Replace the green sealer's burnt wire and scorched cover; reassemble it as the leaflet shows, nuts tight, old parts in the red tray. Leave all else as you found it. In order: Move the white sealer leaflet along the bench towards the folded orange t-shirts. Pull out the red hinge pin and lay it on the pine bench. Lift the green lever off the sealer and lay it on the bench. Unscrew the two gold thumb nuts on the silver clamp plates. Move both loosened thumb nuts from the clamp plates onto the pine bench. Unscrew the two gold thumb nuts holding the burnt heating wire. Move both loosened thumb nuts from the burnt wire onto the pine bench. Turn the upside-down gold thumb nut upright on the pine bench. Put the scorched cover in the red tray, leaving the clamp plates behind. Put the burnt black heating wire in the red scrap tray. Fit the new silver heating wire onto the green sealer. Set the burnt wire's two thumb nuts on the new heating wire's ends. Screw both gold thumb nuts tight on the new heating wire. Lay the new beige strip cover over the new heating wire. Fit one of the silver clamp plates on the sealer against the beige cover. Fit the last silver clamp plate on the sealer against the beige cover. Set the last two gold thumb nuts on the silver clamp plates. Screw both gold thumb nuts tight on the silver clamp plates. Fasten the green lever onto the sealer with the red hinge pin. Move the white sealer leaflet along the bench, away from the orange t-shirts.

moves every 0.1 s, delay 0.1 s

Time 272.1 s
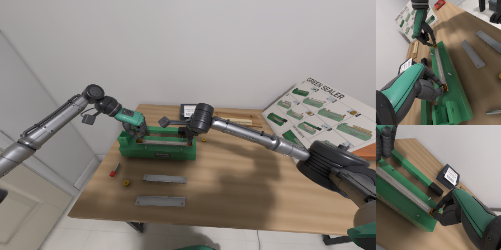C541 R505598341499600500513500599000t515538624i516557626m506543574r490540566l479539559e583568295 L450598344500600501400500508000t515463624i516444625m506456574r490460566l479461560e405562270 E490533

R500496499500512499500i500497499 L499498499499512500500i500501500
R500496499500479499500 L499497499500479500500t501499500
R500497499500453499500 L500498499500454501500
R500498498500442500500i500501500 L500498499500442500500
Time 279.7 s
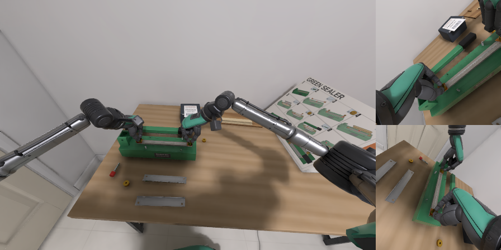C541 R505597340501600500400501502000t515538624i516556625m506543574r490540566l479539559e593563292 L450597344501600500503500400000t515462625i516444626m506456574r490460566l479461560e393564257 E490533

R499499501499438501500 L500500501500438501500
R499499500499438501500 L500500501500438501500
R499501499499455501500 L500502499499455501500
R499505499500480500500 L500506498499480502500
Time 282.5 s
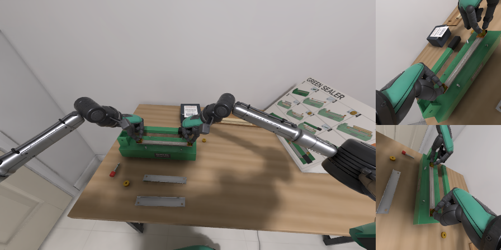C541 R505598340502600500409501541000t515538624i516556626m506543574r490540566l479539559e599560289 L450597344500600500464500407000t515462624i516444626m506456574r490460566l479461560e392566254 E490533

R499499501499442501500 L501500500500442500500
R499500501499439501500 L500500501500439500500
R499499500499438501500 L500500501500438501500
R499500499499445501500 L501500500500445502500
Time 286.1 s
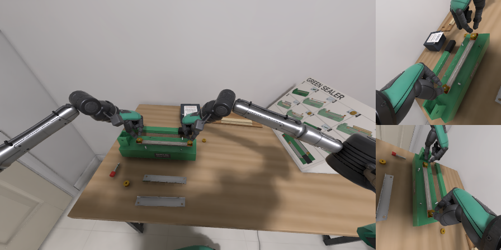C541 R505593340502600500415501552000t515538624i516556626m506543574r490540566l479539559e600557290 L450593344500600499452499412000t515462625i516444626m506456574r490460566l479461560e391563255 E490533

R500498501499444502500 L501499500500444500500
R500499500500441501500 L501500501500441500500
R499500500500439501500 L501500501500439501500
R499500500499438501500e451491527 L500499501500438501500e542506536
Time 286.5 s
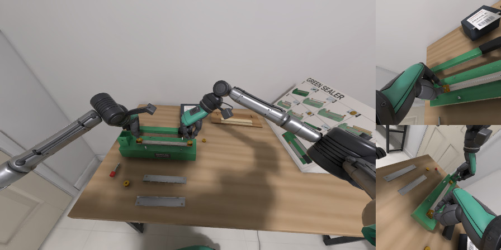C541 R505593340501600501404501474000t515538624i516556626m506543574r490540566l479539559e592557295 L450593344501600500532500405000t515462625i516444626m506456574r490460566l479461560e396567259 E490533

R499499499499451500500 L500499500499451501500
R499498500499475500500 L500499499499474502500
hold
R500499499500499499500
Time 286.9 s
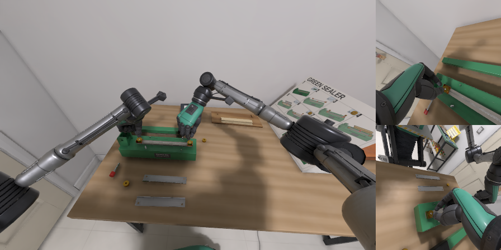C541 R505593340499600500432499427000t515538624i516556626m506543574r490540566l479539559e577554302 L450593343501600500577500436000t515462625i516444626m506456574r490460566l479461560e409568269 E490533

L501500499
hold
R500506500 L500506500
R500515500 L500514500
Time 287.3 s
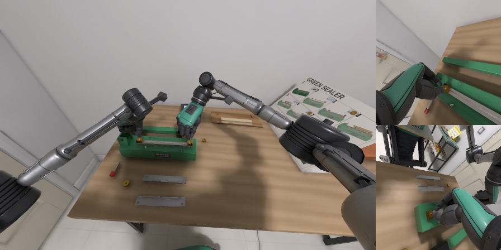C541 R505593340500600500432500427000t515538624i516556626m506543574r490540566l479539559e576554303 L450593343500600500577500436000t515462625i516444626m506456574r490460566l479461560e410569270 E490533

R501519499 L500518500
R500515499 L500515500
R500508500500513500500 L499509500500513500500
R500505500500537500500e534504485 L500506499500537499500
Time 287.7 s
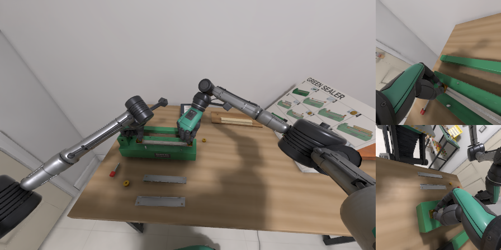C541 R505599340500600500431500427000t515538624i516555625m506543574r490540566l479539559e576557302 L450598344500600500576500435000t515462625i516444626m506456574r490460566l479461560e410571269 E490533

R501504501500555499500 L500506499499555499500
R501504501500562499500 L500506499499562500500t500500499e459487468
R501504501500561500500 L500506499499561500500
R501504501500557501500 L500506499499557500500
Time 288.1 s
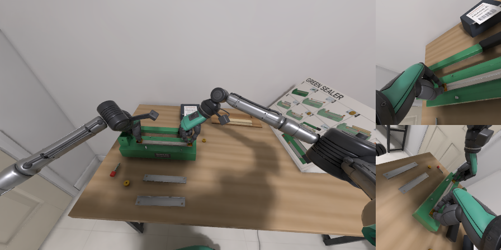C541 R505599341501600500400501495000t515538624i516556626m506543574r490540566l479539559e591558296 L450598345499600500511500401000t516462624i516444626m506456574r490460566l479461560e397567260 E490533

R501504501500553501500i499501500e517508483 L500506499499554499500t499501500e485487488
R501504500500552500500e502526486 L500506499499553499500e493488497
R501504501500554499500e491531492 L500506499499553499500
R501504502500556499500 L500506499499555499500
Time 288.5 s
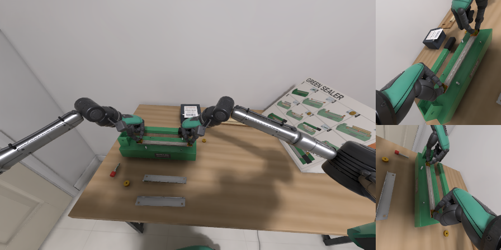C541 R504599340500600500424500565000t515538624i516557626m506543574r490540566l479539559e599561288 L450599344499600500438500421000t515462624i516444626m506456574r490460566l479461560e390562255 E490533

R502504502500557499500i500499500 L500506500499556499500
R502504501500559499500e464514515 L501506499499559500500i500501499
R503504501500561499500e455512518 L501506498499561500500
R503501500500547498500 L501503498499547500500
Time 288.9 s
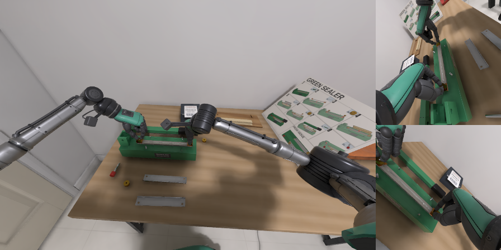C541 R504598341499600500496500600000t515538624i516557626m506543574r490540566l479539559e589570291 L450598344500600501400500490000t515462624i516443625m506456574r490460566l479461560e398561265 E490533

R502498499499524498500 L500499498499524500500i500501500
R501496499499492499500 L499497498499492501500
R500497499500462500500i500499500 L500498499499462501500
R500498499500445500500 L500498499500445501500
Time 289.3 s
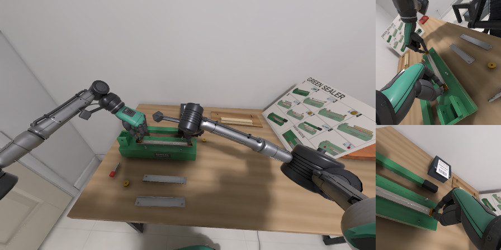C541 R505598340500600500503500600000t515538624i516556626m506543574r490540566l479539559e585570292 L450598344500600500400500497000t515462624i516443626m506456574r490460566l479461560e401560268 E490533

R501498499500442500500 L500499498501442500500
R501499500500443501500 L500499499501444499500
R500499500500445502500 L501500500501445499500i500501500e486507477
R500499501500445502500 L502500500501446500500e500520485
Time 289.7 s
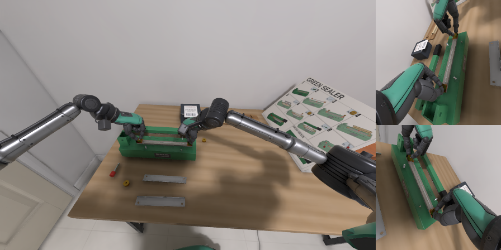C541 R505598340502600499436501577000t515538624i516555626m506543574r490540566l479539559e596566288 L450598344500600499426499432000t515462624i516444625m506456574r490460566l479461560e392561257 E490533

R501499501500445502500 L501499500501445500500
R501499501500444502500 L500499500500444500500
R500499501500442502500 L500500501500442500500
R499499501500439501500 L501500501500439501500
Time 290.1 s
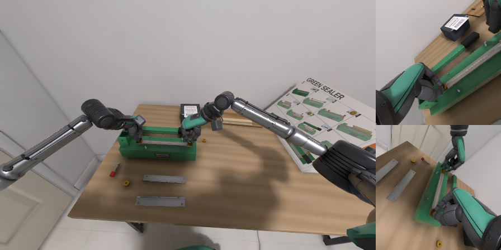C541 R505598340501600500400501509000t515538624i516555626m506543574r490540566l479539559e596563290 L450598344501600499497499400000t515462624i516445625m506456574r490460566l479461560e393568255 E490533

R499499500499438501500 L501500501500438501500e538509532
R499499500499440501500 L501500500500440501500i500499500
R499502500499459500500 L500502500500460502500
R499505499500485500500 L501506499499486502500
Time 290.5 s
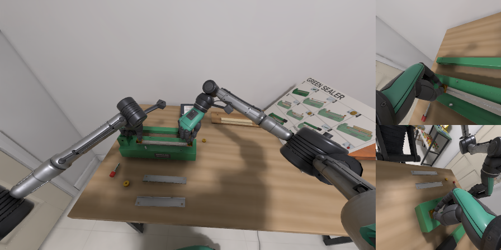C541 R505598340499600500427500432000t515538624i516555626m506543574r490540566l479539559e579561299 L450598344502600501573499431000t515462624i516444625m506456574r490460566l479461560e407572265 E490533

R500505499500519499500 L500506499499519501500
R501504500500546499500i500501500 L500506498499545501500
R501504500500559499500 L501506498499559501500
R501504501500562500500e547504473 L501505499498562500500
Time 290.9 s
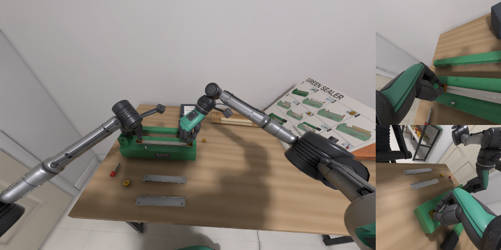C541 R505599341501600500408501460000t514538624i516555625m506543574r490540566l479539559e582563298 L450599344500600501545501411000t515462624i516444625m506456574r490460566l479461560e405572264 E490533

R501504502500559500500i499502500 L501505500498560500500
R501503502500555501500e528494483 L502505500499556499500
R501504501500554501500 L503505499499554499500
R502504502500554500500 L502505499499554499500
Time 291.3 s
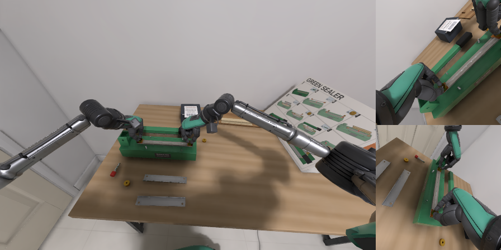C541 R505599340500600500408500540000t515538624i516556625m506543574r490540566l479539559e597563289 L450599344499600500465500406000t515462624i516444625m506456574r490460566l479461560e393567255 E490533

R502504501500555500500 L501505499499555499500
R501504501500557499500 L501505499499558499500
R502504501500560499500 L502506499499560500500i500502500
R502504501500562499500i500499500e457517517 L502506499499562500500
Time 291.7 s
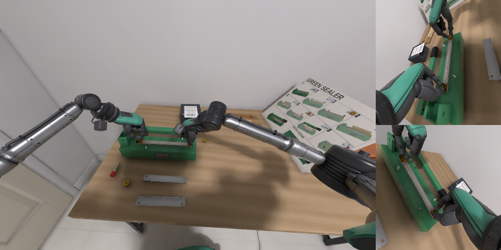C541 R504599341499600500474500596000t515538624i516558625m506543574r490540566l479539559e592568290 L450599345499600501405500469000t515462624i516443626m506456574r490460566l479461560e398564263 E490533

R503503501500557499500e454514517 L502505498498557500500
R502499500500536498500i500498500 L501501497498537500500
R501497499500509498500 L500498497498509500500
R500496499500476499500 L499498497499476500500
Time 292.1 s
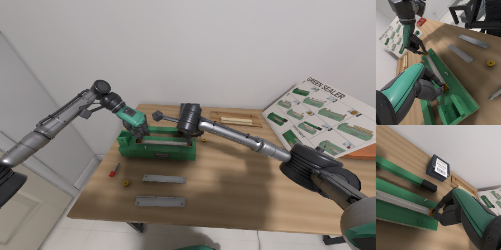C541 R505598340499600500526500597000t515538624i516556625m506543574r490540566l479539559e580571294 L450598344500600500402500520000t515462624i516445626m506456574r490460566l479461560e407560272 E490533

R500497499500452500500 L499498498500452500500
R501498498500442500500e546482483 L500498498501442500500
R501499498500440501500 L501499499501441500500
R500499500500442502500 L501499500501444499500e482506472
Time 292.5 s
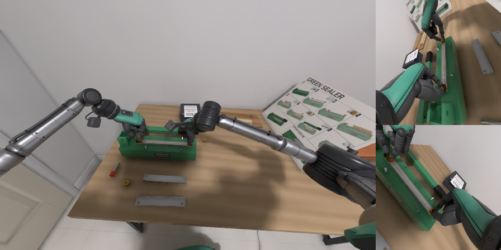C541 R505598340502600500451501587000t515538624i516556626m506543574r490540566l479539559e595565289 L450598344499600500416499446000t515462624i516444626m506456574r490460566l479461560e394564259 E490533

R500500501500445502500e516483496 L501500500501446499500
R500498501500446502500 L501499500501446500500
R501499501500446502500 L501500500500446500500
R500499501499445502500 L501500501500445500500i500499500
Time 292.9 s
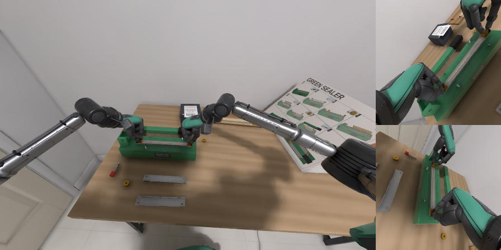C541 R505598340502600500407501537000t515538624i516556626m506543574r490540566l479539559e599560289 L450598344500600500468500405000t515462624i516445626m506456574r490460566l479461560e392566254 E490533

R500499501499442501500 L501500501500441500500
R499498500499439501500 L501499501500439501500
R499499500499437501500 L500499501500438501500
R499502500499448501500 L500502500500449501500
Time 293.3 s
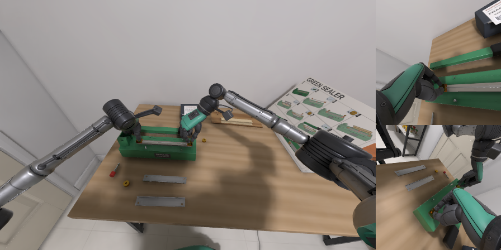C541 R505598340500600500411501455000t515538624i516556626m506543574r490540566l479539559e587561296 L450598344501600500549499413000t515462624i516444626m506456574r490460566l479461560e401572261 E490533

R499508499500472500500 L501509499499472501500e523504514
R499510499500503499500 L501511498499502502500e500503498
R501510499500534498500e529507487 L501510498499533501500e477501482
R502510501499554499500t500501500i499503501e546508478 L501510499498554501500
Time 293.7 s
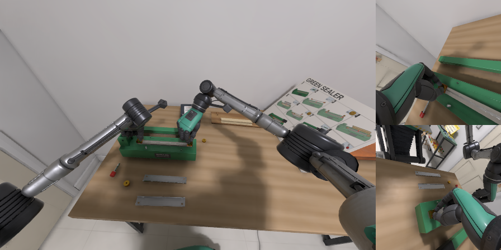C541 R504599341500600501424500435000t514536625i517553624m506543574r490540566l479539559e576560302 L450599345500600502570501428000t515462624i516443626m506456574r490460566l479461560e410574267 E490533

R502510502499562499500t501502500i499505502e549505473 L501510499497562501500t500500501
R502510503500561499500t501502500i499506502 L502510499497562501500
R502510503500557500500i498508502 L502510500498558500500t499501501i500501500
R502510503500554500500i498509502e522495486 L502510500498554499500i500501500
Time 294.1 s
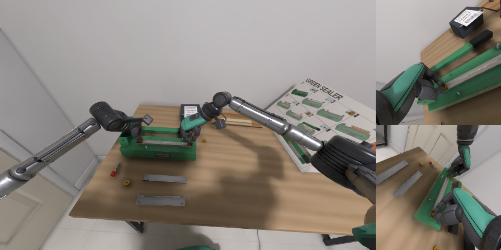C541 R505599341501600501401501513000t514537625i517550624m506543574r490540566l479539559e594561293 L449599345499600501493501400000t517460624i516443626m506456574r490460566l479461560e396570257 E490533

R502510503499553500500i498511503 L502510500498553499500t497503501
R501509503500553500500i497513504 L501511500498553499500i500502500
R501509503500554499500i497514504 L501511500498555499500t497503500
R501509504500557499500i497516505 L500511500498558500500t497503500
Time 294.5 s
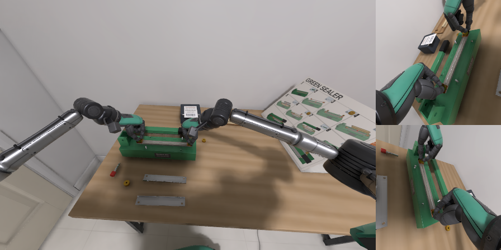C541 R504599340500600500436500577000t514537625i517549623m506543574r490540566l479539559e599560289 L450599345500600502427501432000t516461625i516444626m506456574r490460566l479461560e392566256 E490533

R501509505500561499500t501501499i497518505 L500511500498560500500
R501509505500563499500i496521505e453519518 L500511500498562500500t497503500
R501508504500550499500i495524506e458514515 L500510500498550500500
R500507504500527499500i495527507e476507507 L499510500498527500500t498502500i500499500
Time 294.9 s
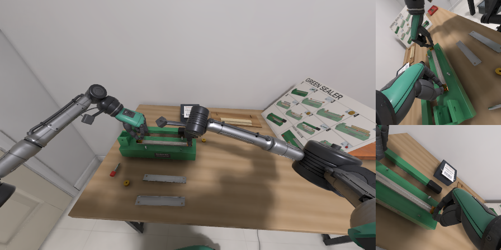C541 R505599340499600500520500598000t515535625i518546621m506543574r490540566l479539559e582568296 L450599345501600502401501514000t515463624i516446625m506456574r490460566l479461560e406561272 E490533

Rt500503500i495529507
Ri494531507 L498510500498502501500i500497500
Ri494533505
Ri494535504
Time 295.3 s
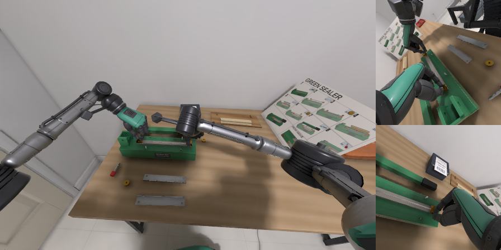C541 R504599340499600500526500596000t514535625i517547623m506543574r490540566l479539559e580569297 L450599345501600501402501521000t514463624i516445625m506456574r490460566l479461560e408561274 E490533

R501502507i494536505 L498503500
R501490507i494537505 L498492500t500501501i500498501
R501485505i496527501 L499484501i500498501
R499482500i502486499 L500482500t502499500
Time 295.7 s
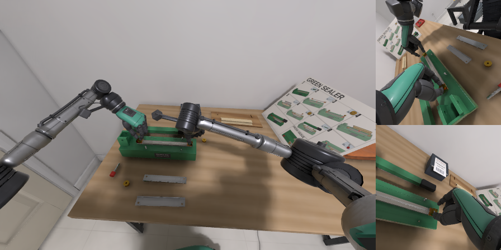C541 R505596340500600500527500596010t515537625i513581628m506543574r490540566l479539559e580568296 L450597343500600500402500522000t513464625i516443626m506456574r490460566l479461560e408560272 E490533

R500489498i503475498 L501488498i500501500
R500495499i503475498
hold
L500501501
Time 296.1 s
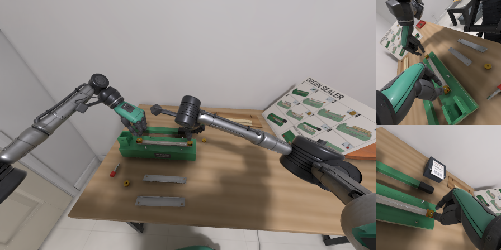C541 R505593341500600500527500596000t515538625i516559626m506543574r490540566l479539559e579566297 L450593344500600500402500522000t515463624i516443626m506456574r490460566l479461560e407558274 E490533

hold
R500500499
hold
hold
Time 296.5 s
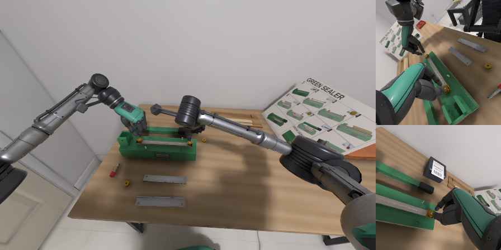C541 R505593340500600500527500596000t515538625i516557626m506543574r490540566l479539559e579566297 L450593343500600500402500522000t515463624i516444626m506456574r490460566l479461560e407558274 E490533

R500496500t500498500i500501500 L491496503500496500500t500503500i499497500
R500491500t500492500i499507500 L480491506500491500500t500508500i499492500
Rt500489500i499511500 L468488509500485500500t500511500i499489500e485491493
L462490511500482500500
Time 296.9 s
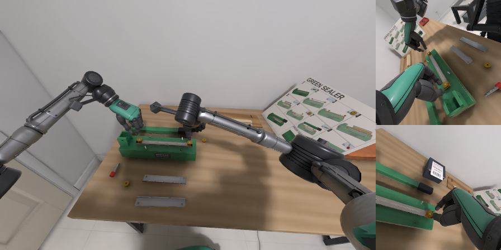C541 R505590340500600500527500596002t515534625i516560626m506543574r490540566l479539559e579566297 L445590345500600500401500514004t515467624i516439626m506456575r490460566l479461560e406557273 E490533

L458492512500480500500
R500499500 L457494512500480500500
L457495512500479500500
L459495512501480500500
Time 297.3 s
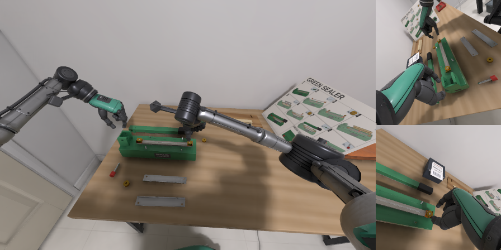C541 R505590340500600500527500596013t515527625i515567626m506543574r490540566l479539559e579566298 L428587350501600500401501485014t515474624i515433626m506456575r490460566l479461560e400554269 E490533

L466496510501484501500
L476497507500489501500
L487498504500494501500
hold
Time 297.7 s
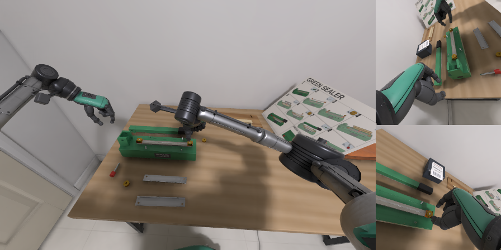C541 R505590340500600500527500596013t515527625i515567626m506543574r490540566l479539559e579566298 L415586354501600500406500465015t515474624i515433626m506456575r490460566l479461560e397552267 E490533

hold
L501500499500500500500
hold
L500500500
Rt500496501i499506501
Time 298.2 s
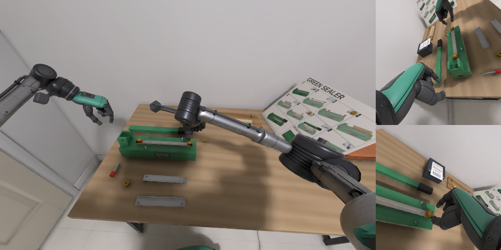C541 R505590340500600500527500596013t515527625i515567626m506543574r490540566l479539559e579566298 L414586354500600500407500464015t515474624i515433626m506456575r490460566l479461560e397552267 E490533

Rt500484502i499518502
Rt500471501i500530500
Rt501467498i501531497
Rt500476496
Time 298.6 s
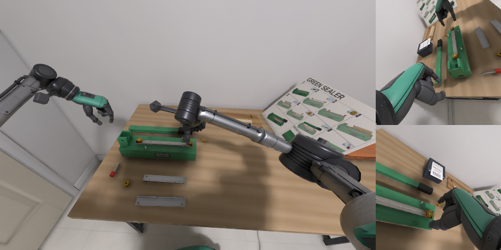C541 R505590340500600500527500596046t515506627i514591627m506543574r490540566l479539559e579566298 L414586354500600500407500464015t515474624i515433626m506456575r490460566l479461560e397552267 E490533

Rt500488497
Ri500504499
hold
R502500501t500502501i500497501
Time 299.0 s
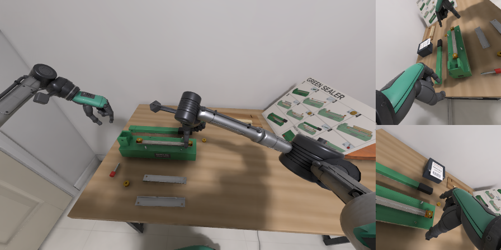C541 R505590340500600500527500596070t515489623i515604624m506543574r490540566l479539559e579566298 L414586354500600500407500464015t515474624i515433626m506456575r490460566l479461560e397552267 E490533

R510502508t500508501i500490501
R519505516500499501500t500512501i500485500
R529507523501498501500t500513501i500488497e526495491
R534508527501498501500i500489490e529493489
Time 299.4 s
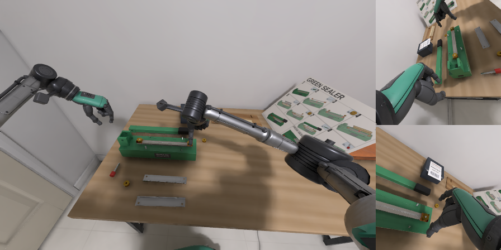C541 R510591345499600500526500596056t515496624i515591625m506543574r490540566l479539559e582565296 L414586354500600500407500464015t515474624i515433626m506456575r490460566l479461560e397552267 E490533

R536508529501498502500i500488483
R535508528500498502500t500500497i501489486
R536509528500498502500t500504493i501490492
R536509529501497501500t501509486i501495498
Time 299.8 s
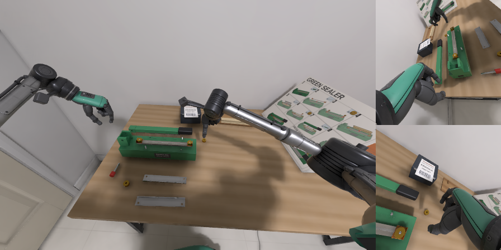C541 R526596358497600500523501597039t515505623i516575608m506543574r490540566l479539559e595563290 L414586354500600500407500464015t515474624i515433626m506456575r490460566l479461560e397552267 E490533

R536509529501497501500t501511484i501496500
R536508529501498502500t501510487i501497500
R536508529501498502500t501510494i500498500
R535508528501498502500t499502500i500495499e509494495
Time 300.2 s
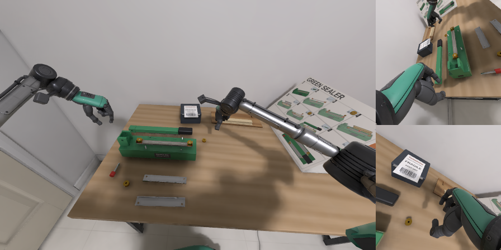C541 R540599369495600500519501598025t516517607i517571608m506543574r490540566l479539559e600561287 L414586354500600500407500464015t515474624i515433626m506456575r490460566l479461560e397552267 E490533

R535508528501498501500t500512497i502486494m500500497r500500498l500500498e507494497
R535508529501498501500t500502499i500501500m499500500r500500501l500500501e503496499
R536509529501498502500t501502499i499504501m500500501r500500501l500500501e501498500
R535508529501498502500t501498501r500500501
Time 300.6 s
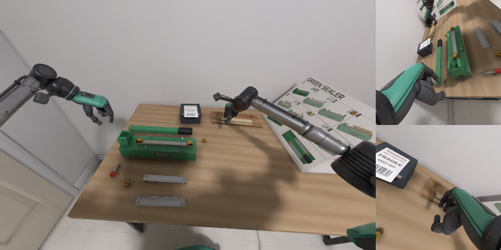C541 R554603381493600500516501599014t516525606i518565606m506543573r490540566l479539559e602559286 L414586354500600500407500464015t515474624i515433626m506456575r490460566l479461560e397552267 E490533

R536509528501498501500
R535508528501498501500
R533508528501498501500
R530508526501498501500
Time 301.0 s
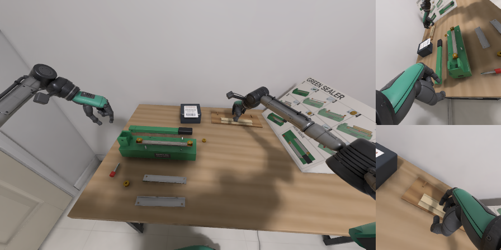C541 R571607395491600501512500599017t517524607i517570607m506543575r490540566l479539560e599559289 L414586354500600500407500464015t515474624i515433626m506456575r490460566l479461560e397552267 E490533

R522509518501499501500
R513508511
R505508505
R501509501
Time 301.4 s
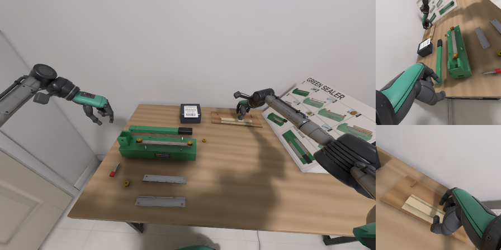C541 R577610400490599501511500599017t517524607i517570607m506543575r490540566l479539560e595559292 L414586354500600500407500464015t515474624i515433626m506456575r490460566l479461560e397552267 E490533

R500507500
R500503500500500500500
hold
hold
hold
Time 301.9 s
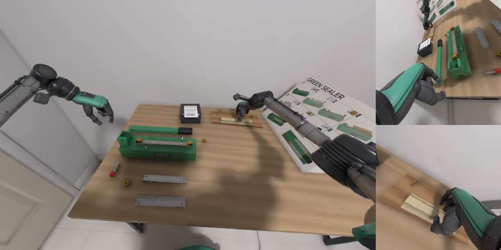C541 R577612400490599501511500599017t517524607i517570607m506543575r490540566l479539560e594560292 L414586354500600500407500464015t515474624i515433626m506456575r490460566l479461560e397552267 E490533

hold
R500506499
R500512499500499500500
R500515499
R500513500
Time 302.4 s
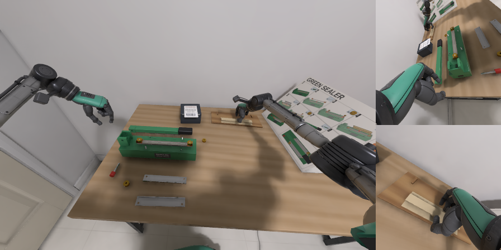C541 R577615400490599501511500599017t517524607i517570607m506543575r490540566l479539560e594561292 L414586354500600500407500464015t515474624i515433626m506456575r490460566l479461560e397552267 E490533

R500512500
R500510500
R500506500
hold
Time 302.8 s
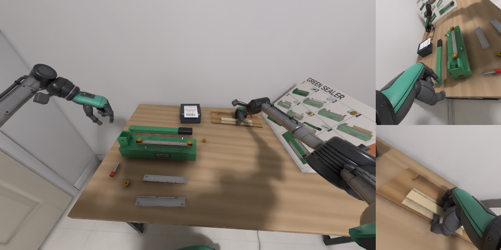C541 R577620400490599501510500599017t517524607i517570607m506543575r490540566l479539560e592563292 L414586354500600500407500464015t515474624i515433626m506456575r490460566l479461560e397552267 E490533

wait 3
Rt500505500i500496501
hold
Ri500495500
Ri501495500
